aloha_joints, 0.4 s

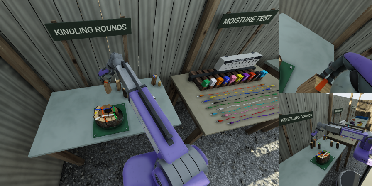R joints -15 96 173 32 -77 -61, 694 280 267, 0 0 -100, 27 96 0, 28, tips 15 25 122, 24 68 123, 5 68 123, -8 29 64, -17 31 56. Torso joints 699. Base. Head -12 50. Camera 32 156 874, 63 -14 -77, -21 -98 0
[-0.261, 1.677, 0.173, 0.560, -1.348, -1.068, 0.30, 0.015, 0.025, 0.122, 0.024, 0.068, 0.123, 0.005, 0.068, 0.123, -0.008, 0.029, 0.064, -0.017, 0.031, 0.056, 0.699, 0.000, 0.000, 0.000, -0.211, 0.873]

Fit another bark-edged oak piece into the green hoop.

[-0.351, 1.687, 0.119, 0.389, -1.170, -0.676, 0.14, 0.019, 0.061, 0.105, 0.021, 0.048, 0.117, 0.005, 0.049, 0.115, -0.009, 0.029, 0.062, -0.017, 0.031, 0.057, 0.699, 0.000, 0.000, 0.000, -0.211, 0.873]
